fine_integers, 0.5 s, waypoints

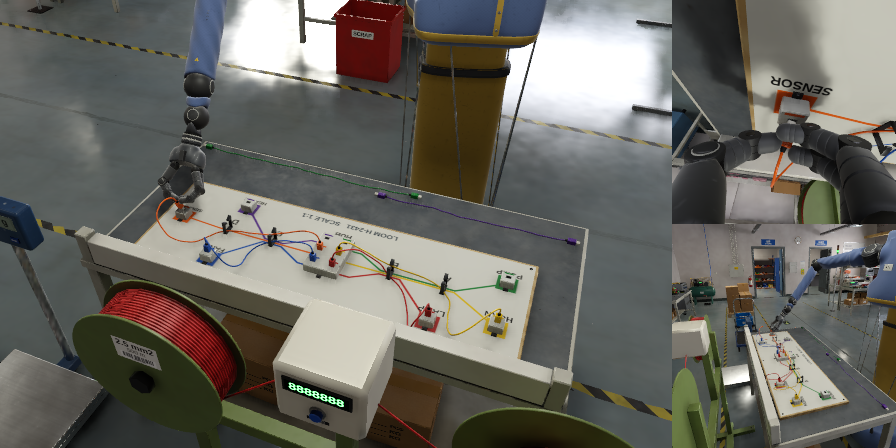R 627 -865 72, 66 -12 -75, 12 99 -6, 0, tips 0 -14 161, 15 1 157, -15 16 162. Base. Camera 1975 -197 1184, -76 -10 -64, -13 99 0
62727,-86491,7197,1195,24129,-1229,0,0,-1398,16139,1517,66,15705,-1517,1601,16221,0,0,0

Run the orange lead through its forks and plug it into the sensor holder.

62541,-86111,6972,112,23151,-2595,0,0,-156,15396,1517,-299,15487,-1517,-450,14915,1,1,-4
